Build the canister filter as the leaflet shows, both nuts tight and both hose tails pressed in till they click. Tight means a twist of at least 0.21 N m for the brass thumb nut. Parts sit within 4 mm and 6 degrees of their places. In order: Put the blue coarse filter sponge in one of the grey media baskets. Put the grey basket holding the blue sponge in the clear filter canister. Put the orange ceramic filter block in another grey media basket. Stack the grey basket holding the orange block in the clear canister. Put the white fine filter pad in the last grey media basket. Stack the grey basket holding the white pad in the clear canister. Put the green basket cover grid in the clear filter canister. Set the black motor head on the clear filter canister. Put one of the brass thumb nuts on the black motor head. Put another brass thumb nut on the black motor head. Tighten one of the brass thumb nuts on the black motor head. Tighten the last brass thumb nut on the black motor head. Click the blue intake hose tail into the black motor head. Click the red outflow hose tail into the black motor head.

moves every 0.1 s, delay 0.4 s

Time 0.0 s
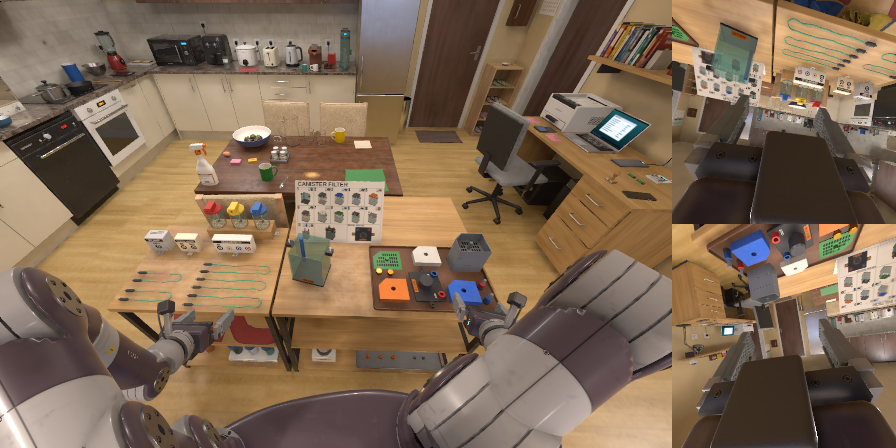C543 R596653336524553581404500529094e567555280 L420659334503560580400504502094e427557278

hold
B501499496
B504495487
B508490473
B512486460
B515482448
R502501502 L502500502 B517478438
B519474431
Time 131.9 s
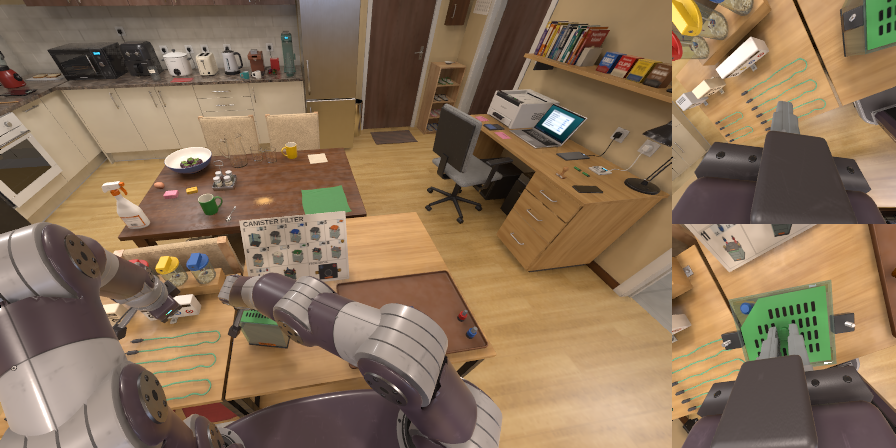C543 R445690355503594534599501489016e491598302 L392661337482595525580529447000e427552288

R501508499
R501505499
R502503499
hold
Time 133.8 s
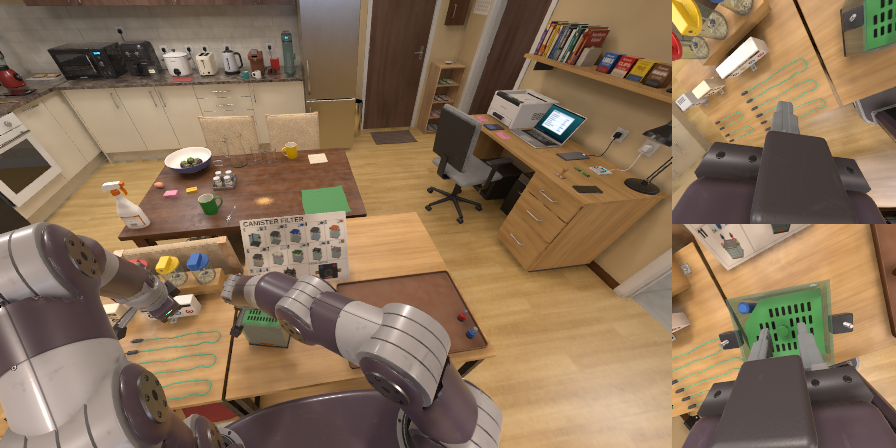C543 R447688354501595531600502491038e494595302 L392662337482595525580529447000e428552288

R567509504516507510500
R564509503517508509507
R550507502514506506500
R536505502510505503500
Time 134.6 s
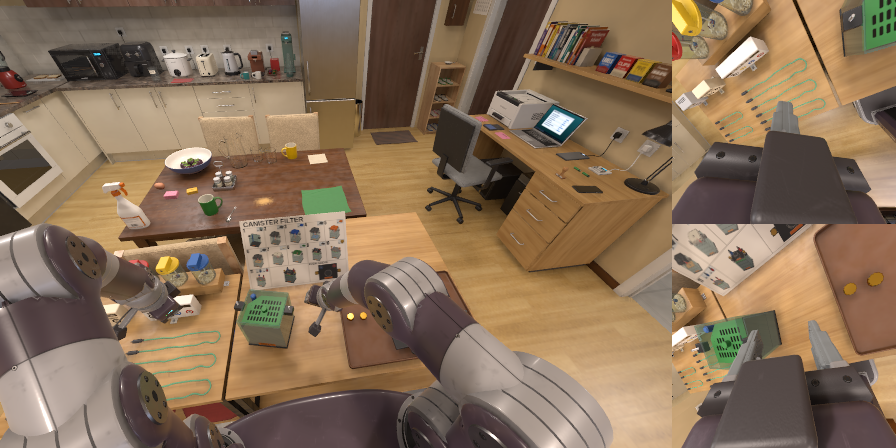C543 R493685355474586543593534488067e528578295 L391662338482595525580529447000e427553288

R556506504517511502504
R568508503513514498500
R573511500502516492500
R573514499491518488500
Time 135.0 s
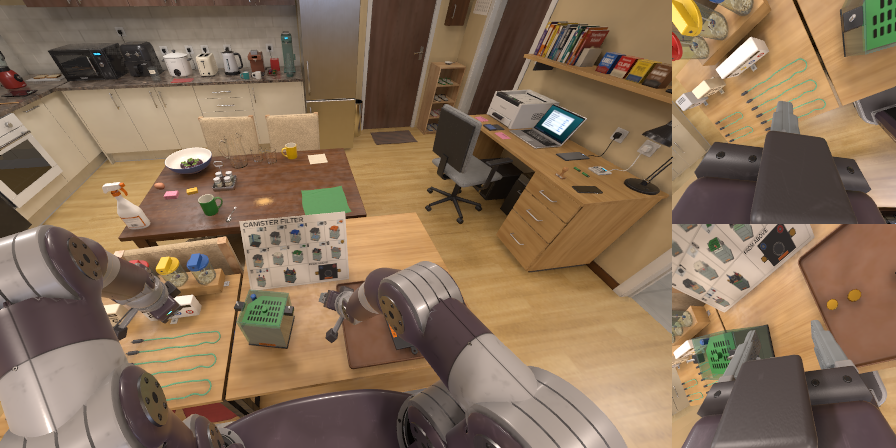C543 R503687356475581553592537486074e531578296 L391662337482595525580529447000e427553288

R573516497484519488500
R568522496481517490500
R561530495480515492500
R546536494481511493500
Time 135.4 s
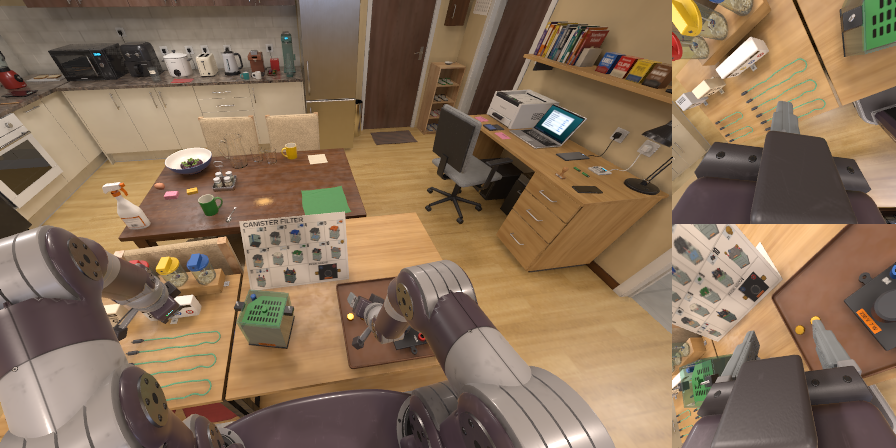C543 R533691357492574567589535472078e541581301 L391662337482595525580529447000e427553288

R527537495484505495500
R512532496488502497500
R503522497492500499500
R499511497
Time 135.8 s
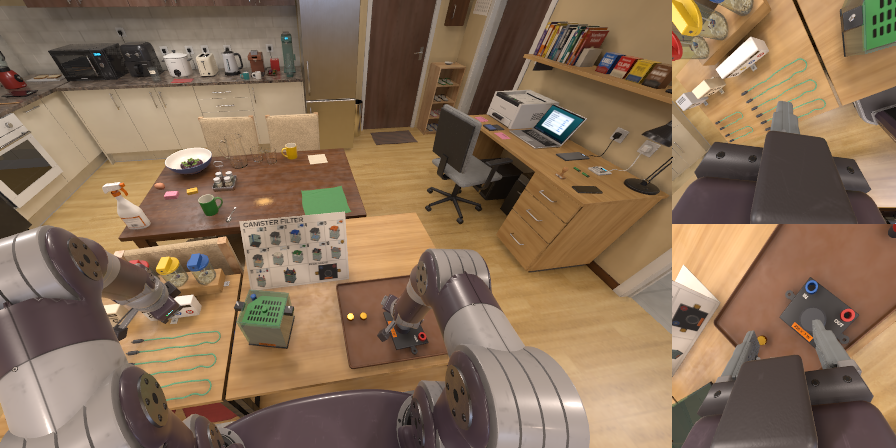C543 R560702355515589543583512446078e550585312 L391662338482595525580529447000e427553288

hold
hold
hold
hold
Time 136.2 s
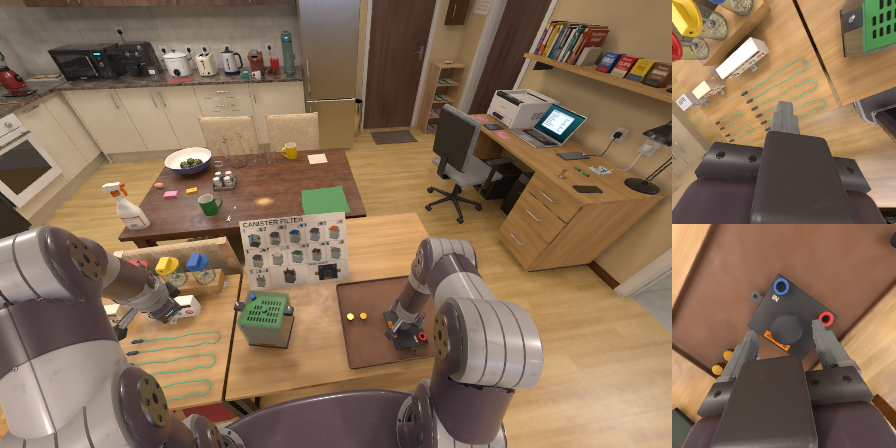C543 R564713353519594529582501443078e551591320 L391662337482595525580529447000e427553287

hold
hold
R500499500
hold
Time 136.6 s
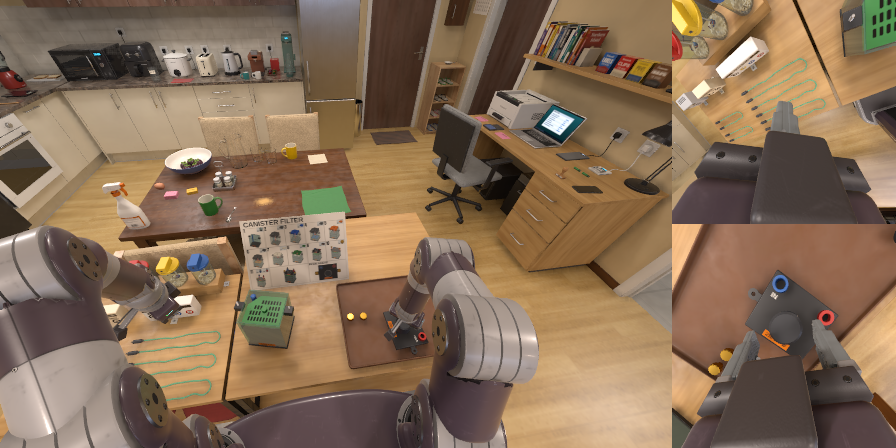C543 R564714354519594529582501443078e551592321 L391662337482595525580529447000e427553288

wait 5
R502508499500500499500 Le502504497
R503517499
R502524499
R502525500500499500500
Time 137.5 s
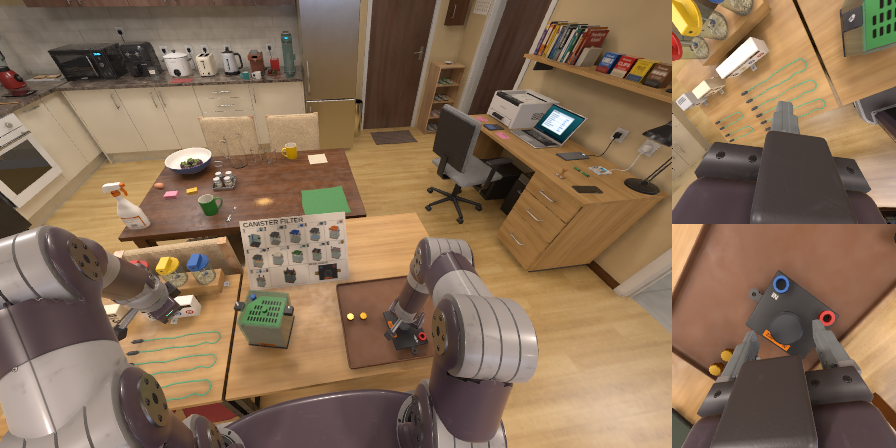C543 R564714354519594529582501443078e551592321 L391662337482595525580529447000e427553288

R501521499
R500514498500500500500
R499508498
R500504499
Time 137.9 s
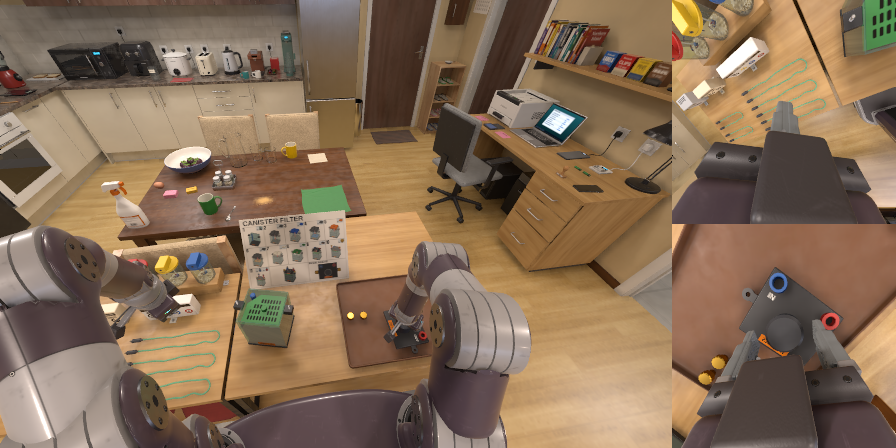C543 R565722354520594528583500444078e552599323 L391661337482595525580529447000e427552287

hold
hold
R500499499500500500460
R500499499500500500460
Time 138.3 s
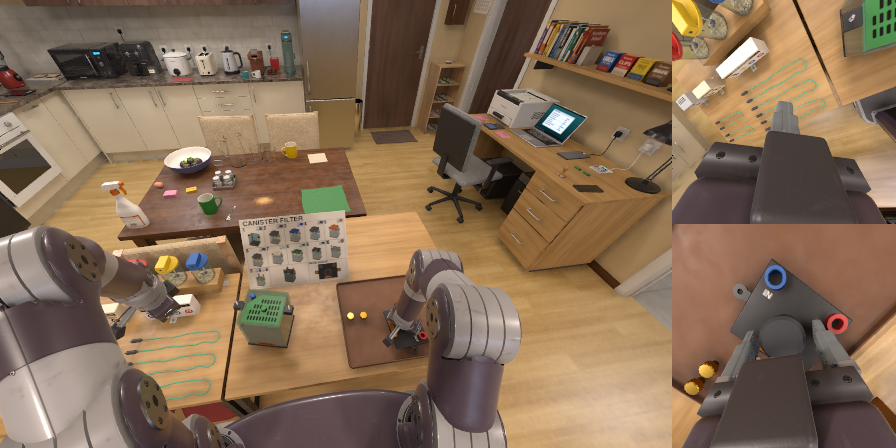C543 R565726354520594528583500444078e552604324 L391661337482595525580529447000e428552287

R500499499500500500460
R500500500500500500490
R501500500500500500490
R501500500500500500490
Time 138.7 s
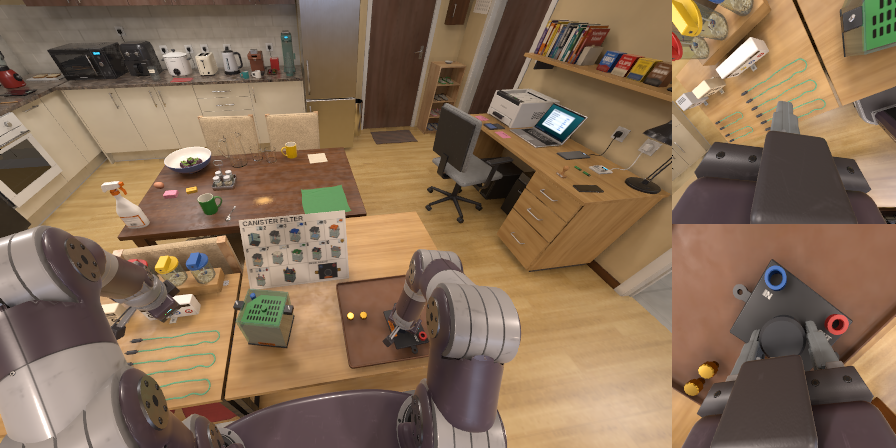C543 R565726354520594528583500444056e552604324 L391661337482595525580529447000e427553287

hold
R500500499
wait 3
R500493499
R497483500500499500500
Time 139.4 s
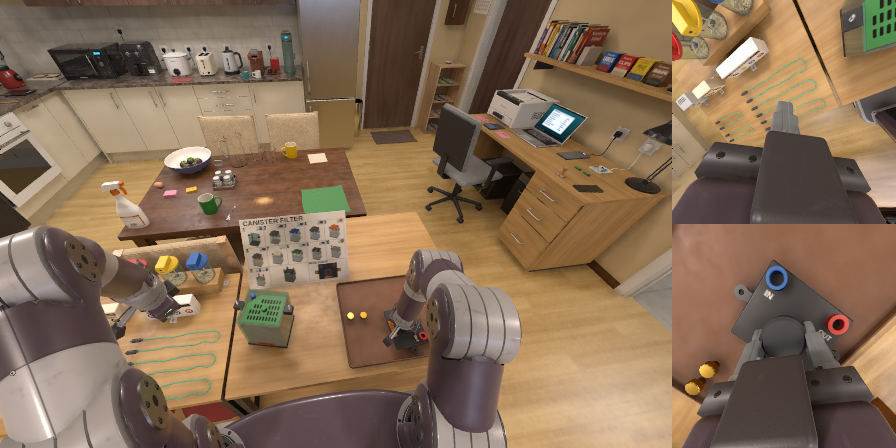C543 R565726354520594528582500443055e552604324 L391661337482595525580529447000e427553287

R485470503501495502500
R470460503501490503500
R456458504502485505500
R446461506502482507500
R442465507501481508500
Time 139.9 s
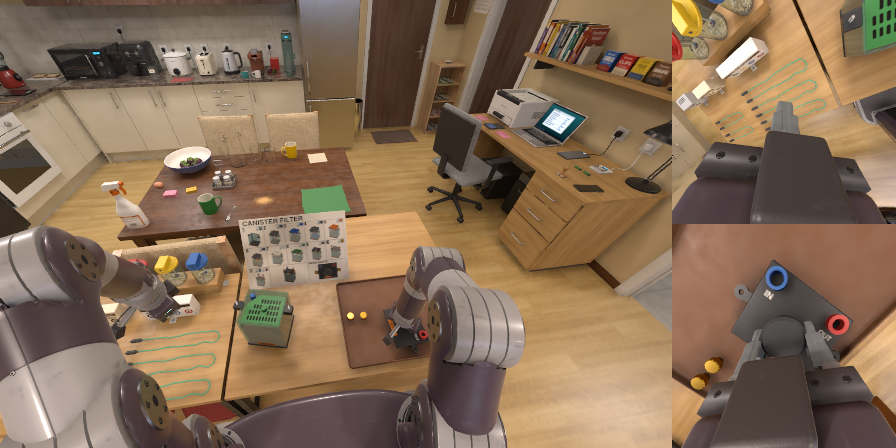C543 R562720354517594529584501446055e550597322 L391661337482595525580529447000e427552286

R441467507501480507500
R441468506501476503500e482489472 Le500501500
R440467506502472499500e477480494 Le500502500
R439466507502471497500
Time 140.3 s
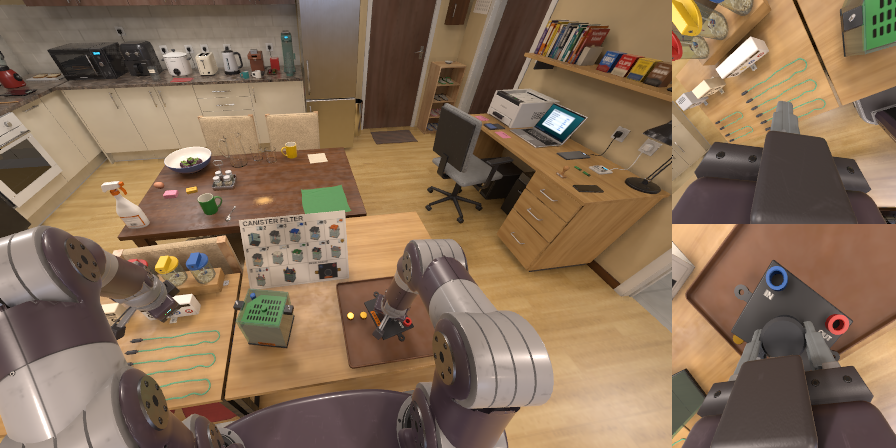C543 R541704357502594533594510468055e542585313 L391661337482595525580529447000e428553287

R440467507502472497500
R440467506502473497500
R441466506502474496500e477488495
R443467505503475496500e480493493
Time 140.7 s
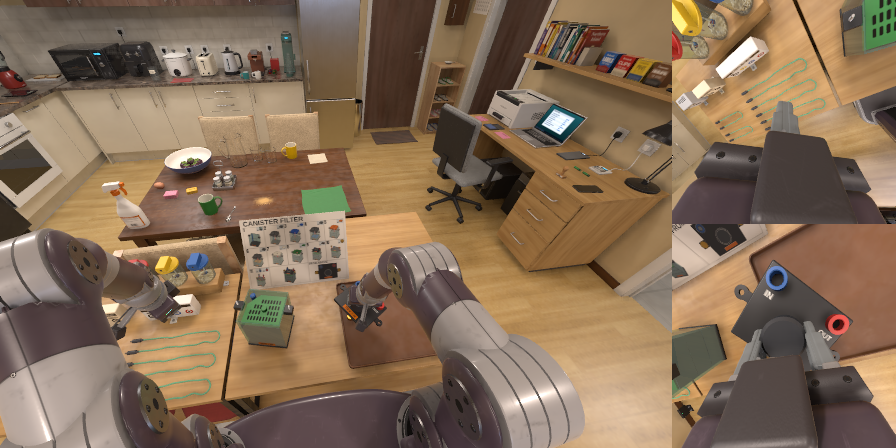C543 R520694360490594533599511500055e535580307 L391661337482595525580529447000e428554287

R447470505503478497500e481496495
R455476504503482499500e483498499
R463483504502485499500
R476492503502490500500
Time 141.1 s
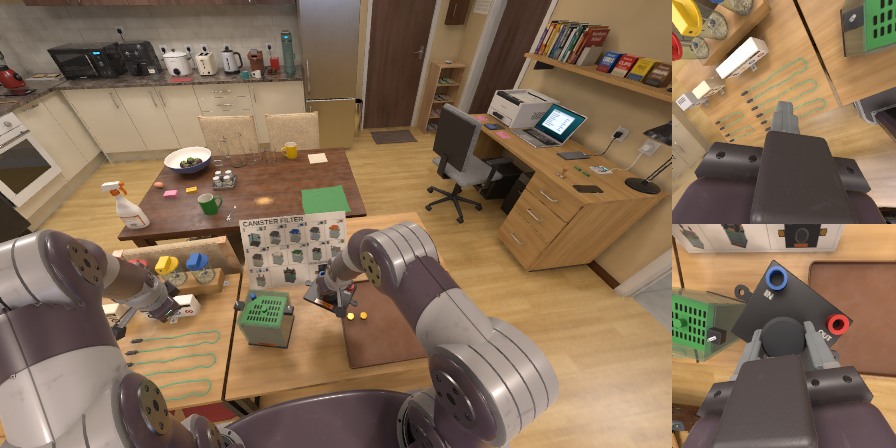C543 R495681362484594529593504538055e525571308 L391661337482595525580529447000e428553286

R488499501501494500500
R496500500
hold
hold
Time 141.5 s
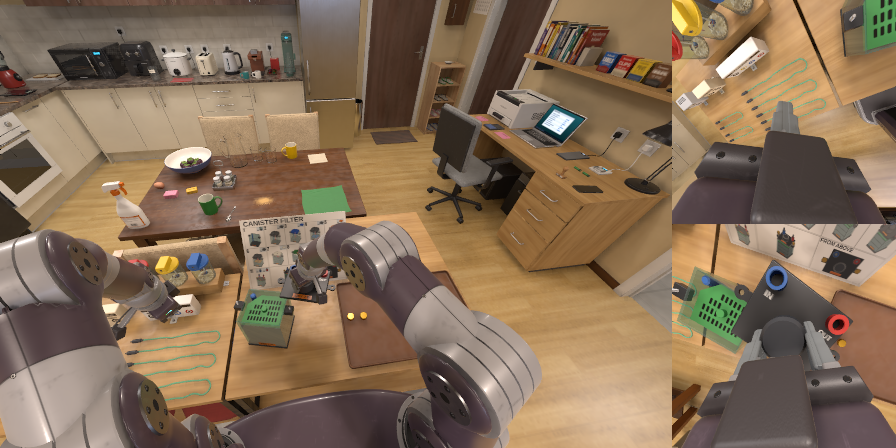C543 R478673365480594527580500559055e518570307 L391661337482595525580529447000e428553286

hold
R501498499501500500500
hold
hold
hold
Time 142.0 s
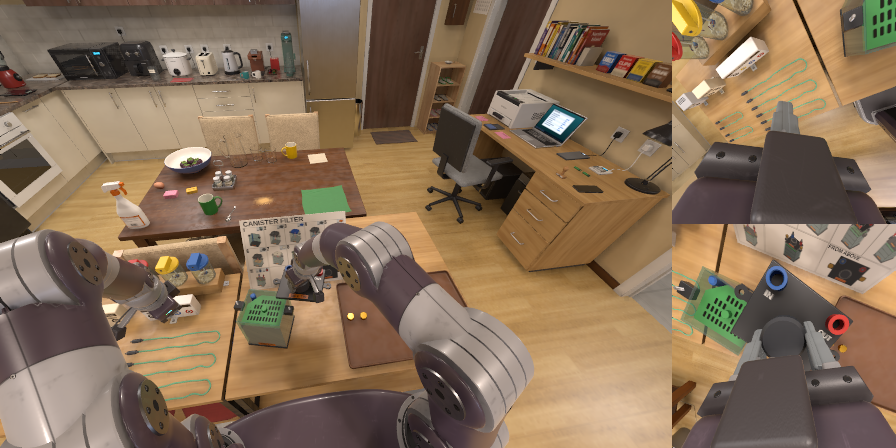C543 R475674365479594526578500562055e516572308 L391661337482595525580529447000e428553286

hold
hold
hold
R502497498
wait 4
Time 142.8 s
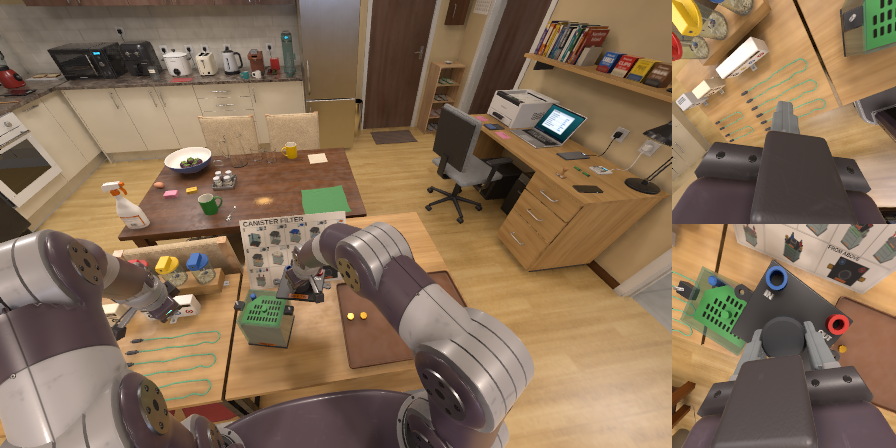C543 R475674365479594527578500562055e516572307 L391661337482595525580529447000e428553286

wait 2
R495498496
R487498493
R473499487
R461500481
R454501478
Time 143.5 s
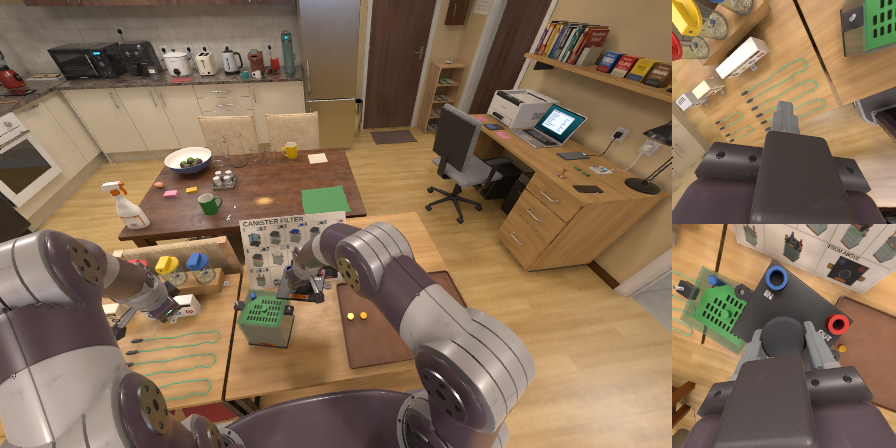C543 R475674364479594527578500562055e516572307 L391661337482595525580529447000e428553286

R454501478500499501500
R460503480
R469503484
R481504490
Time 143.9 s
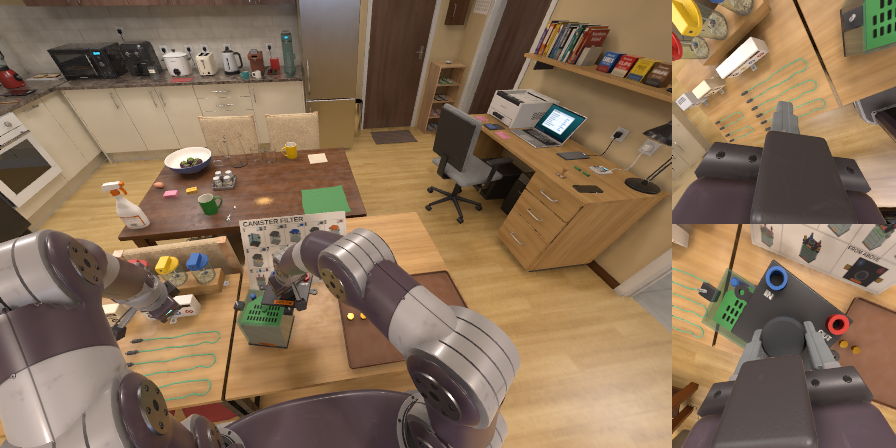C543 R459675358480594527579499562055e507574305 L391661337482595525580529447000e428553286

R491504495
R498503497
hold
hold
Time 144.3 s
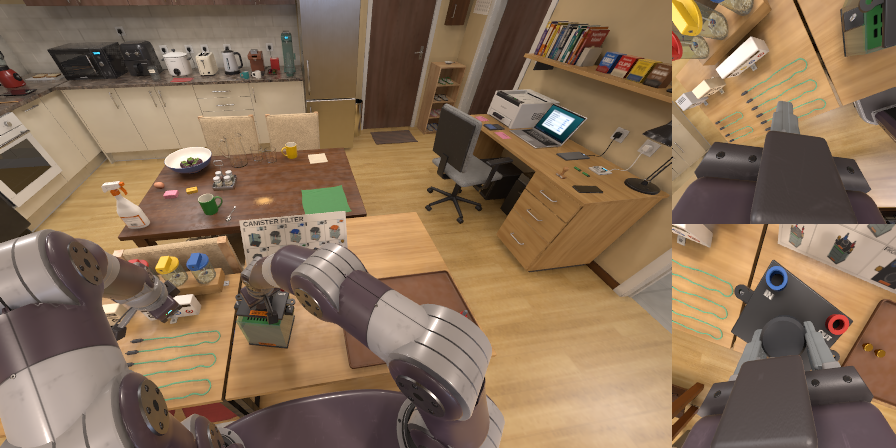C543 R446677352479594527578500563055e500579303 L392661337482595525580529447000e429553286

R501497499500500500500
hold
hold
hold
hold
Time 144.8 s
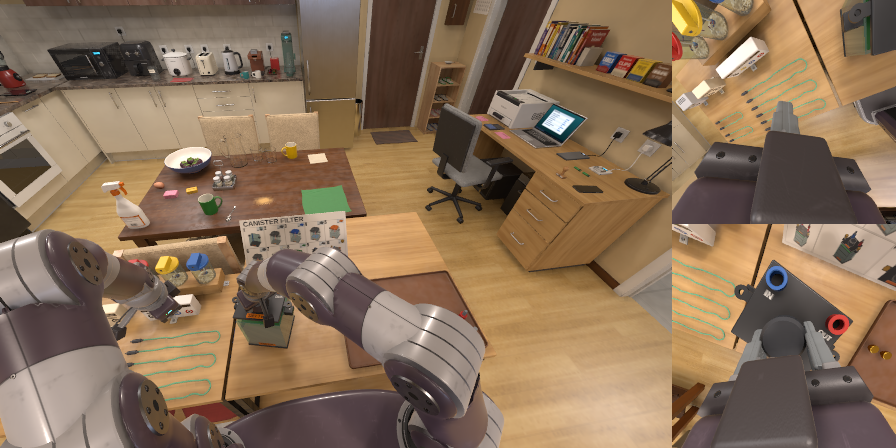C543 R445679352479594526578500563055e499580303 L392661337482595525580529447000e428553286

hold
R501499500
R500502500
R500504500
R501504499
R502504499
R502504499
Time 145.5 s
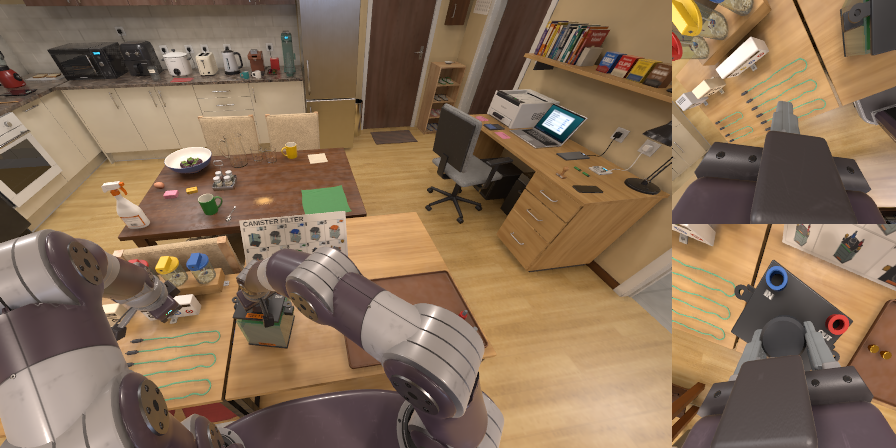C543 R444679352479594526578500563055e499580303 L392661337482595525580529447000e428553286

hold
R501499499
hold
hold
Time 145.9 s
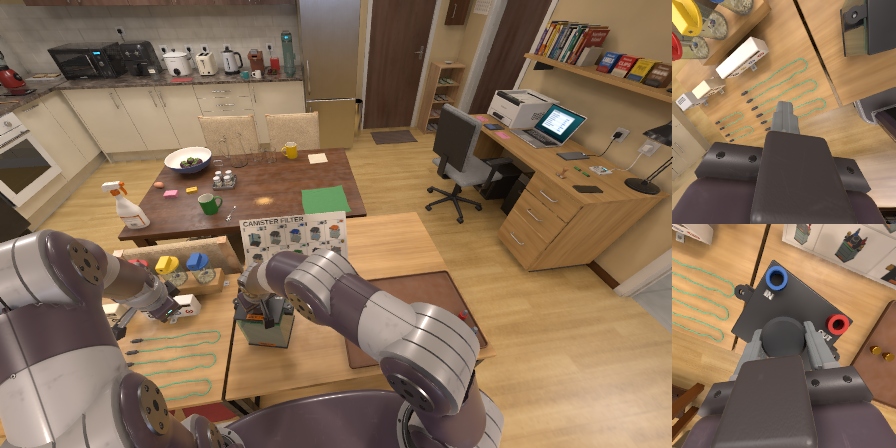C543 R444682352479594526578500563055e498582304 L392661337482595525580529447000e428553286

R501500499
R501503499
R501503499
R501501499
R501501499
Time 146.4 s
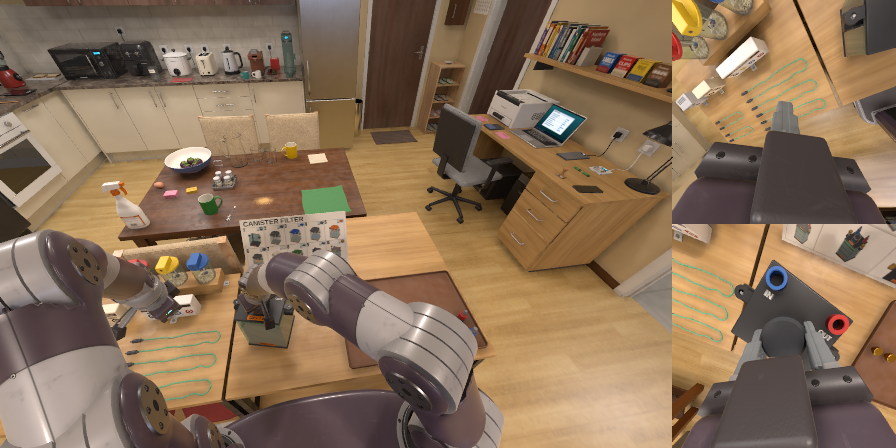C543 R444683352479594526578500563055e498583304 L392661337482595525580529447000e428553286

R501501499
hold
hold
R501501499500500500519
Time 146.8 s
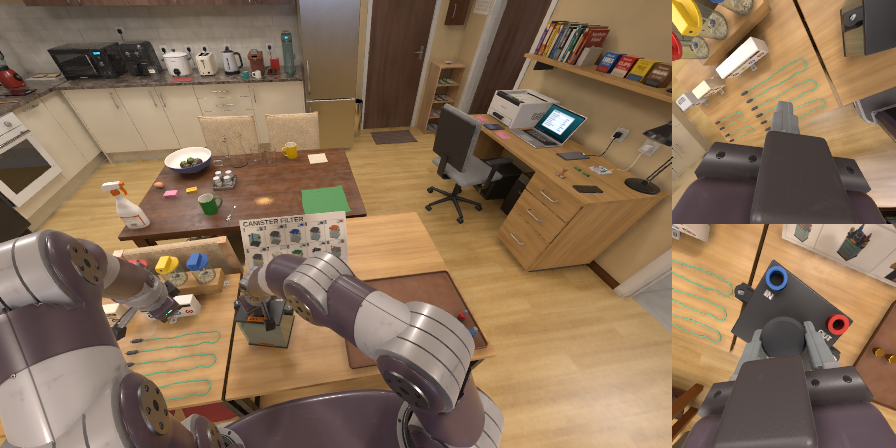C543 R444685352479594526578500563055e497584304 L392661337482595525580529447000e428553286

hold
hold
hold
hold
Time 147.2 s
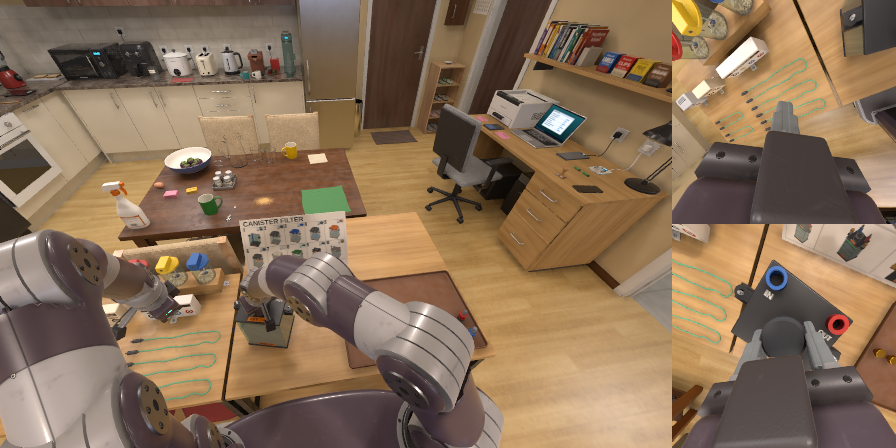C543 R444685352479594527578500563055e497584304 L392661337482595525580529447000e428554287

hold
R502490499 L501491499500495499500
R503480499 L504483500501491497510
R512467500499502500500 L518478503502486494508
R526459501499504500500 L534478507502483492511
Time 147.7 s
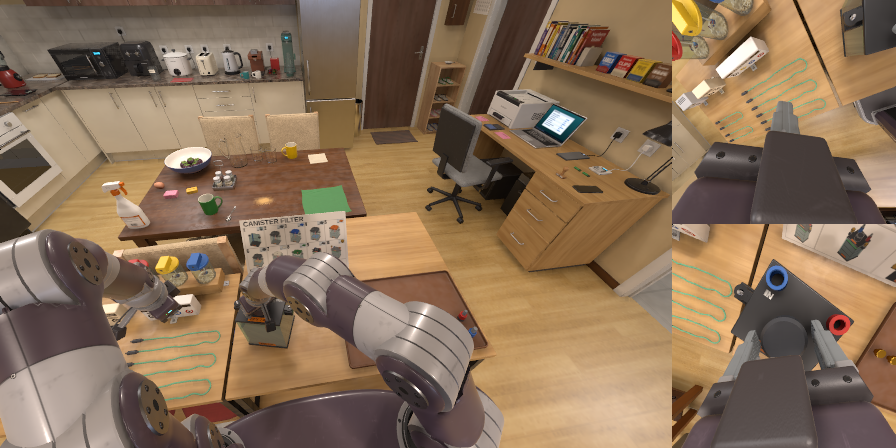C543 R444686352479594527578500563074e497585304 L392661337482595525580529447000e428553286

R544464504499507500500 L550491511502481491500
R558476506499510500500 L560507513502481490506
R566487507499513500500 L564517514501481489500
R568494508499514500500 L563522514500481489505
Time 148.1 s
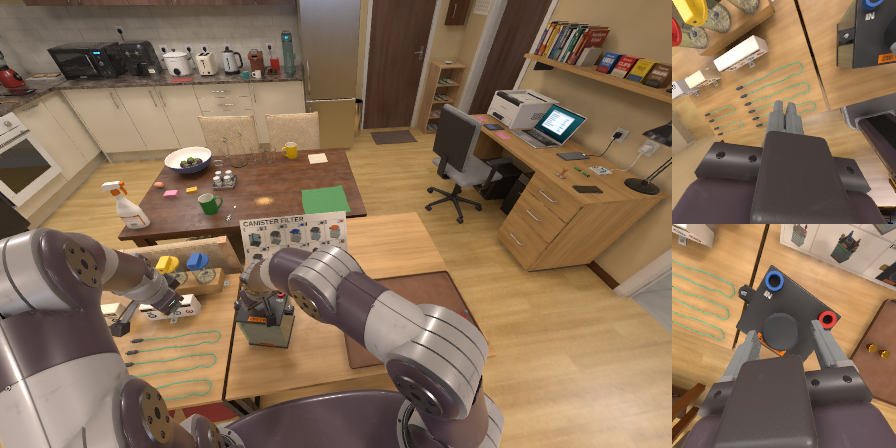C543 R449673352479594527580500561074e503575302 L399654339485596524590523464011e434549283

R568497507499515499500 L562523514499481490500
R569497506499516499500 L563523513499482491505
R570497506499517500500 L563522512498482491500
R570497507499518500500 L563522513498480491506
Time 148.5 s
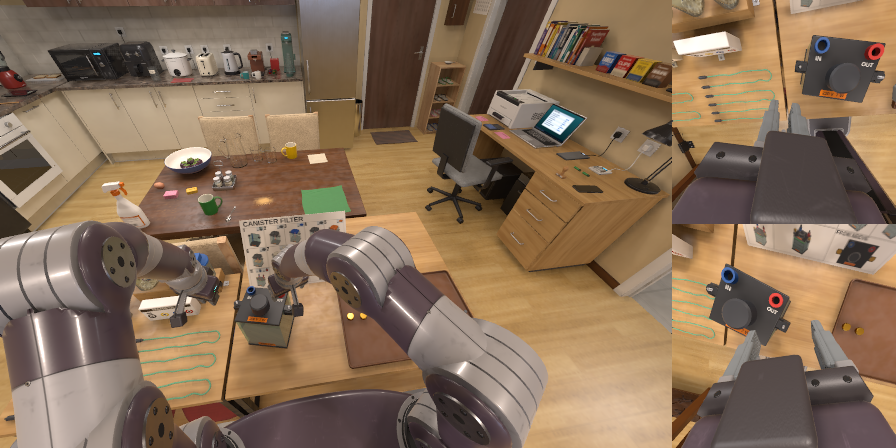C543 R471667355482594529587502549074e513566300 L420658344491597522599512488022e439550287

R570497507499519500500e525490501 L563522513497479492500e515511513
R569497507499520500500 L562523513497479493505
R569497506499520499500 L562523513496479494500
R569496507499520499500 L562523513496478495504
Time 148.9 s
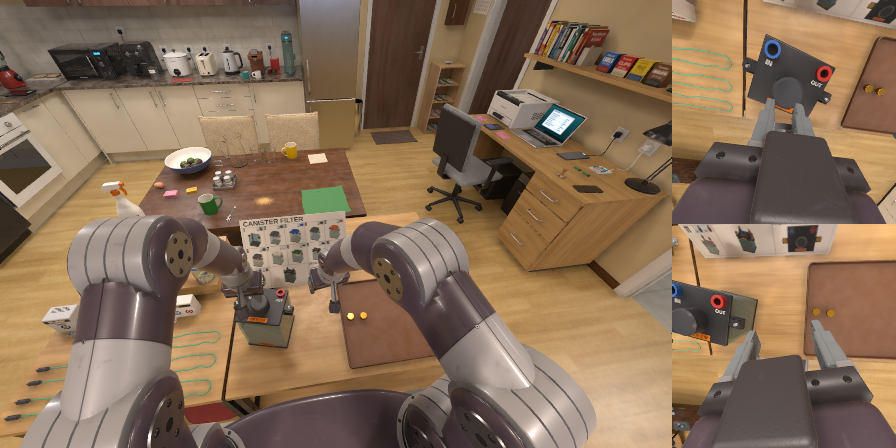C543 R503665358489594531597504524074e530560297 L449669351499598518598498519033e451557299

R570496506499521500500 L562523514496477496500
R570496506500521500500 L561523513496475496500
R568497506500520500500 L560524513497474497500
R563497505499519500500e513502504 L558527513497474497500e536536518
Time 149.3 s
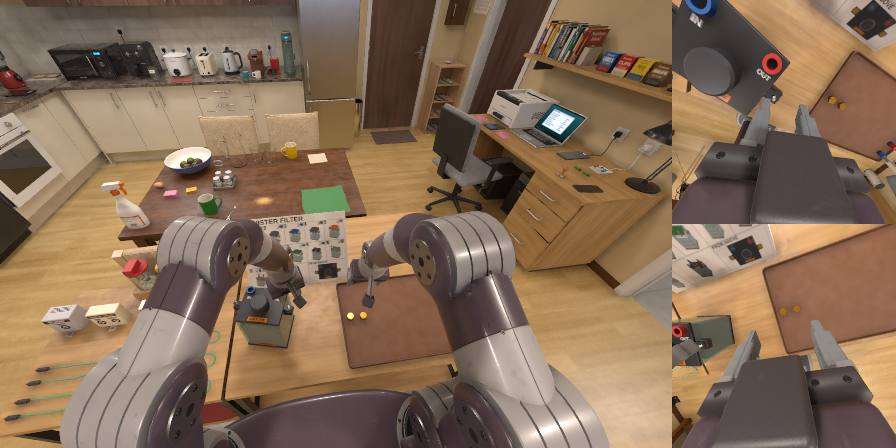C543 R527664360496595532600505500074e537557297 L472677356502599513589493545042e460564305

R554497504499516499500 L553535511497472498500
R543497503500512499500 L545543509497470499500
R530498501500509499500 L533551506497468499500
R519498500500506499500 L521554504498469499500
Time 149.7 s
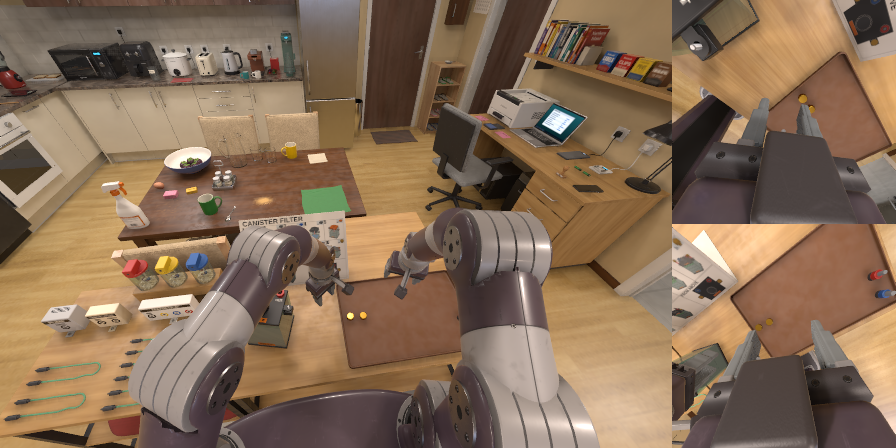C543 R555663363503595531595506471074e547556298 L497687361502600507566494575042e475577313

R509498500 L510549501499472500500
R502499499 L503539499500477500500
L500527498500484500500
L499517498500490500500
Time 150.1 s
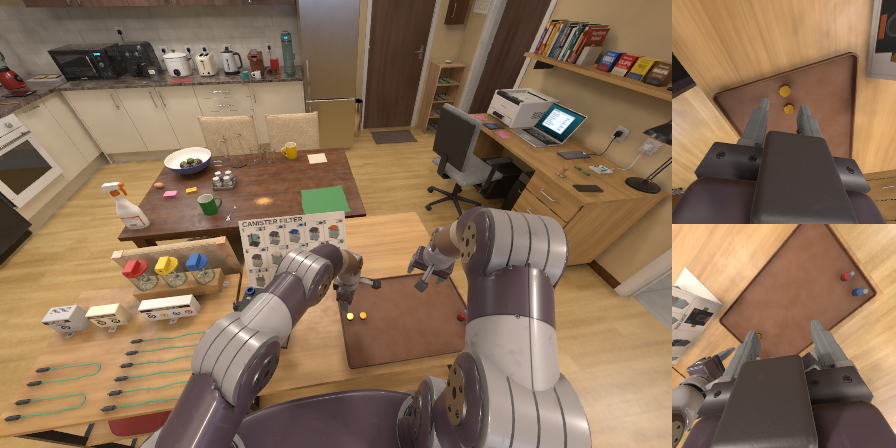C543 R572662364508595529589506455074e553557300 L515709365500600501522499598042e489605320

L499508499
hold
hold
hold
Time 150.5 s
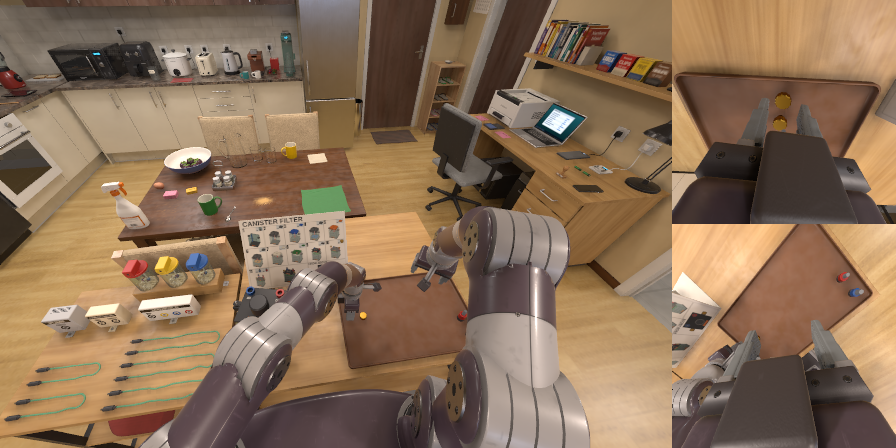C543 R573662364509595529589506455074e554558300 L516722365499600499497501600042e490618321

hold
hold
R497498499 L498499499
L497499499
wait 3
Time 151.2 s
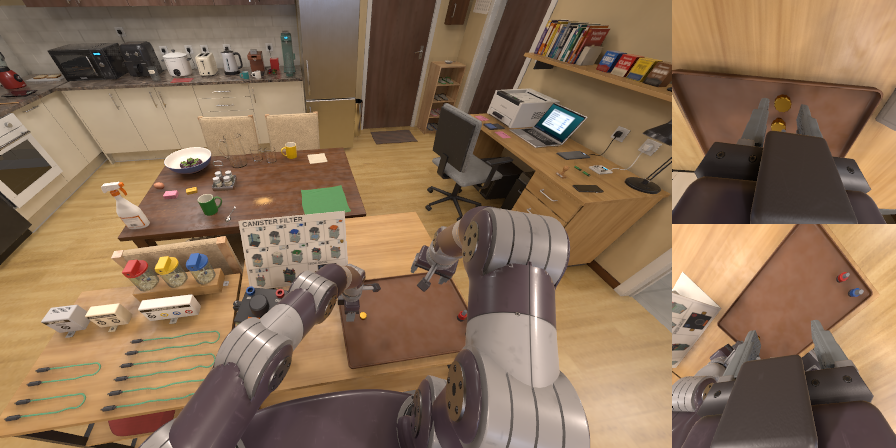C543 R573662364509595529589506455074e554558300 L516723365500600500496500600042e490619321

hold
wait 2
L501503498
L503507498
L503512498
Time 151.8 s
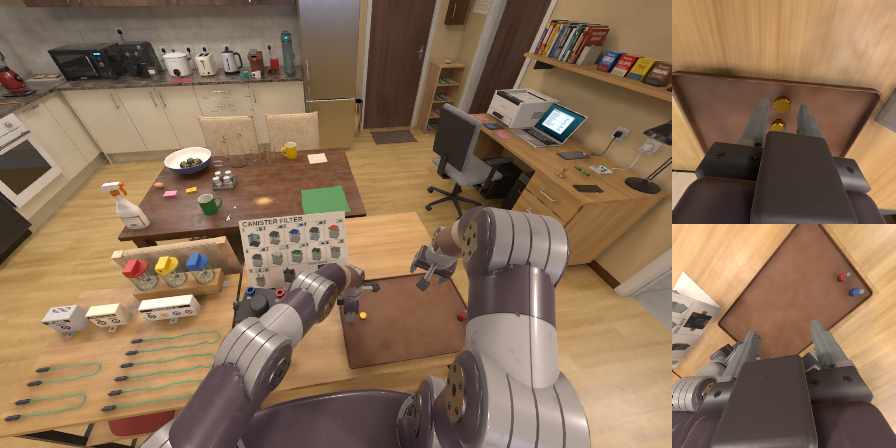C543 R573662364509595529589506455074e554558300 L516723365500600500496500600042e490619321

L502515499501500499500
L500512499
L499507499
L499503499
L499501499
